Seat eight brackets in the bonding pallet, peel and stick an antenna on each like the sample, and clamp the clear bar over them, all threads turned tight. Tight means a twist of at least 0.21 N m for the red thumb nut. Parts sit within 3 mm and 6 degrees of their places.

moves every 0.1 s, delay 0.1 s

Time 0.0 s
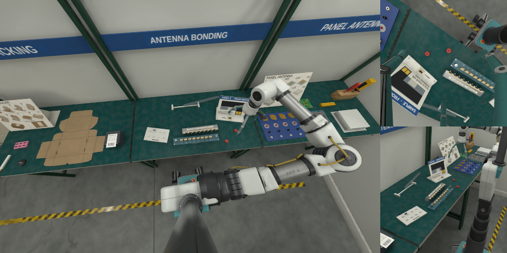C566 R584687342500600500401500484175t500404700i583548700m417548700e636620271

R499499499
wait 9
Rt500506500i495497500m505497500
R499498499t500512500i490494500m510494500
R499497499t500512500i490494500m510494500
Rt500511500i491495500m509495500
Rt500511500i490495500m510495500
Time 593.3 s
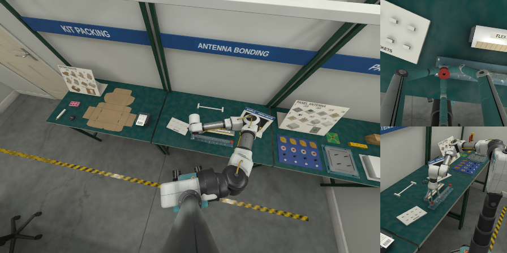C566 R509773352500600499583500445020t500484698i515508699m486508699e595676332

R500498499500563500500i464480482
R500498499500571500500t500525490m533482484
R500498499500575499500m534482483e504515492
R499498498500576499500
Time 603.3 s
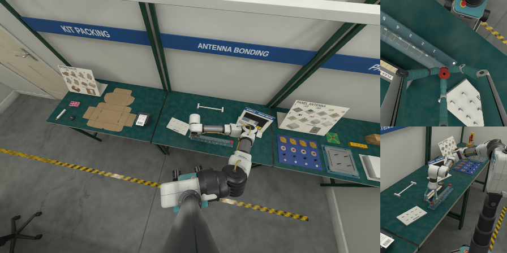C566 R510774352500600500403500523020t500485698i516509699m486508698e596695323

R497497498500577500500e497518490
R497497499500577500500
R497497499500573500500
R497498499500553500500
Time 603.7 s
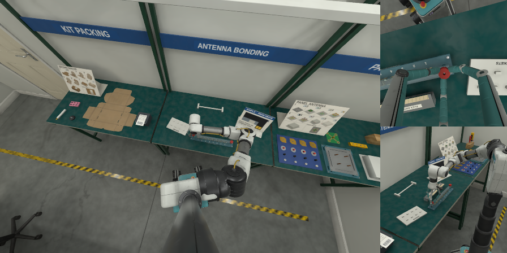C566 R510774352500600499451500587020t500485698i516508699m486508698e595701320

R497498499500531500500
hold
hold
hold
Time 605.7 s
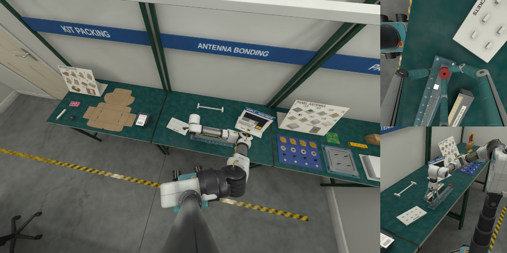C566 R509774352500600499541500591020t500485698i516508699m487509698e592708316

R498497500501527500500
hold
Rt501523491i461489483m525478486
hold
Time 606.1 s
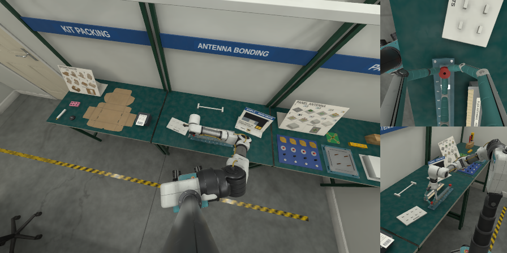C566 R510774352500600499569500572020t500485698i518506699m489510698e591712314

Rt501523492i461491484m524477487
R498497501500503500500t501523491i460491483m524477486
R498497501500517500500t501523491
R498497501500531500500t501523491i460491483m524477486
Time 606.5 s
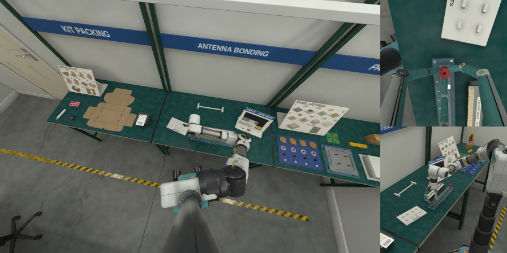C566 R510774352500600499570500571020t500485698i517507699m488510698e591712314

R498498501501530500500t501523491
Rt501523491i459492483m524476486
Rt502523491m523476486
Rt502523491i459493483m523475486
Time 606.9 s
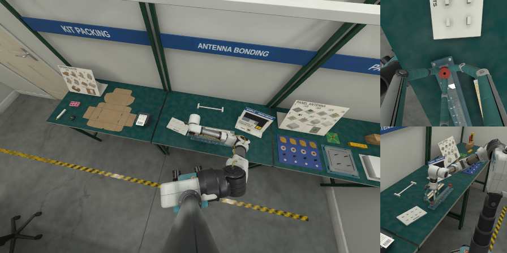C566 R510774352500600499586500550020t500485698i518507699m488510698e590715312

Rt502523491i458493483
Rt502523491
Rt501518494i471489489m519483491
Rt500506498i489498497m507494497
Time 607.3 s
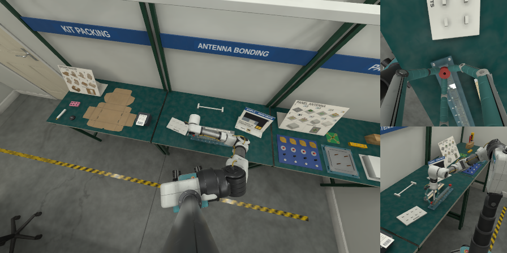C566 R510774352500600500588500548020t500485698i517507699m488509698e590715312

Rt500499500i500501500m500501500
R498498501500501501500t500499500i500501500m499501500
R498498501t500499500i501502500m498501500
Rt500499500i502502500
Rt500495500i504504500m495502500
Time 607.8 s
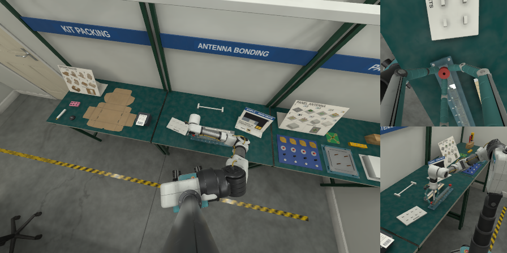C566 R510774352500600500588500547025t500482699i519507700m485511699e590715312

Rt500492500i504504500m493503500
Rt500494500i502504500m493502500
hold
R499496499
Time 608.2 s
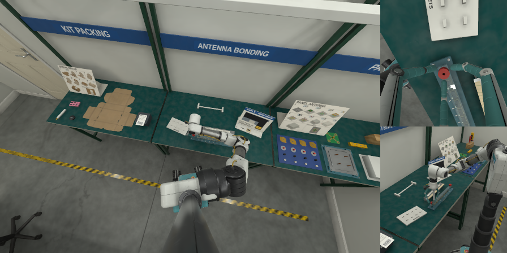C566 R510773352500600500588501547039t500474699i523512700m478513699e590715312

R499483497m500500501e503493505
R498468494e507482513
R497452484e513466522
R497443473e515459525
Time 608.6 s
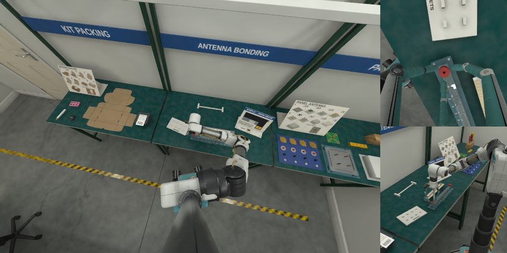C566 R509770352499600500588501547040t500474699i523513700m477514700e591713313

R497445469e516456524
R497454469e512463519
R498470478
hold
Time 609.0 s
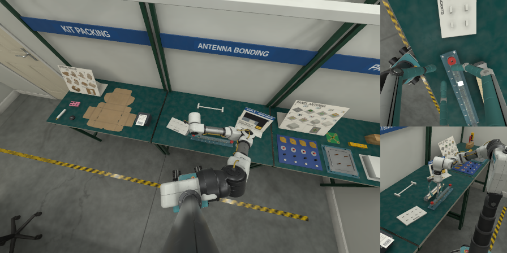C566 R508753344499600500588500547040t500474699i523513700m477513700e595701320

R500493494
hold
hold
hold
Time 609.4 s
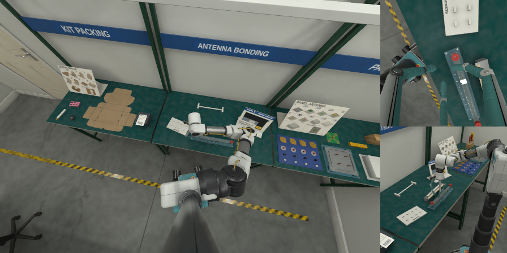C566 R508750341500600500588500547040t500474699i523513700m477513700e595698322

hold
hold
hold
hold
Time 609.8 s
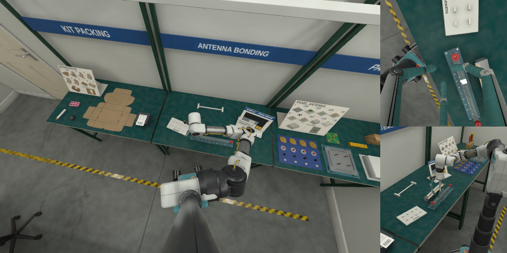C566 R509750341500600500588501547040t500474699i523513700m477513700e595698322

hold
hold
hold
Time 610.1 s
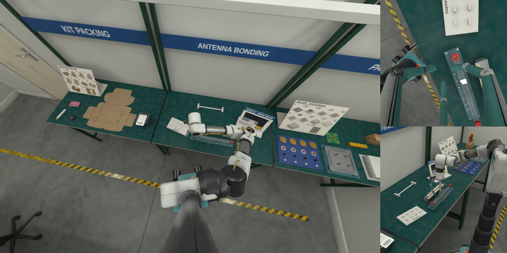C566 R509750341500600500588501547040t500474699i523513700m477513700e595698322

hold
hold
hold
hold
hold
hold
hold
R499499499
done
